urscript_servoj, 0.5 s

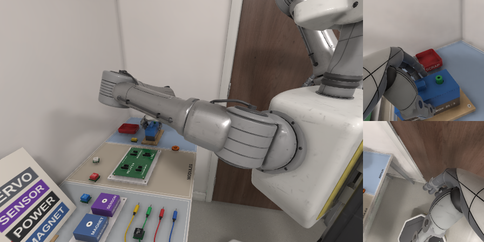R joints 145 18 95 133 -127 -96 -58, 236 -334 388, -3 74 -67, 70 -46 -55, 104, tips 9 -10 133, 25 112 135, 7 113 135, -11 113 131. L joints 86 49 -92 93 -137 78 -49, 734 200 75, 37 -10 -92, -61 -78 -16, 59, tips 12 -12 134, 25 -87 136, 6 -87 136, -11 -86 132. Torso joints 654. Base. Camera -98 487 534, 78 -45 -44, -49 -87 3
servoj([2.5292, 0.3145, 1.6628, 2.3177, -2.2204, -1.6677, -1.0149]) # right
rq_move(0) # right
set_thumb([0.009, -0.010, 0.133]) # right
set_index([0.025, 0.112, 0.135]) # right
set_middle([0.007, 0.113, 0.135]) # right
set_ring([-0.011, 0.113, 0.131]) # right
servoj([1.5094, 0.8577, -1.6030, 1.6210, -2.3828, 1.3606, -0.8491]) # left
rq_move(110) # left
set_thumb([0.012, -0.012, 0.134]) # left
set_index([0.025, -0.087, 0.136]) # left
set_middle([0.006, -0.087, 0.136]) # left
set_ring([-0.011, -0.086, 0.132]) # left
set_torso([0.654])
set_base([0.000, 0.000, 0.0000])

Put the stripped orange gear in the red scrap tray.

servoj([1.5271, 0.8676, -1.5963, 1.6286, -2.3643, 1.3694, -0.8629]) # left
rq_move(73) # left
set_thumb([0.011, -0.004, 0.134]) # left
set_index([0.025, -0.097, 0.136]) # left
set_middle([0.007, -0.097, 0.135]) # left
set_ring([-0.011, -0.098, 0.132]) # left
set_base([0.000, 0.000, -0.0002])
